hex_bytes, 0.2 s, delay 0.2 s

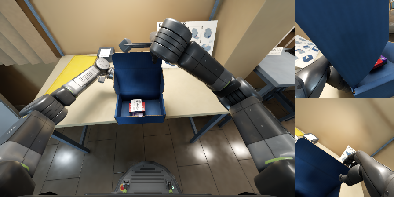R 26 262 415, -1 92 39, -4 -39 92, 30, tips 15 25 125, 21 69 126, 5 70 125, -12 70 121, -27 72 109. L -82 513 421, 29 92 -26, -96 27 -9, 87, tips 15 4 125, 21 -98 125, 4 -98 125, -12 -99 121, -28 -99 105. Base. Head 0 49. Camera 1337, 0 80 60, 100 0 0

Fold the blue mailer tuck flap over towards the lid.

800800800800800800D8D80181A8018007E08018037E18018007EA8007FF7E1800800800800800800800179800800800800800800800800800800800800800800800800800800800800
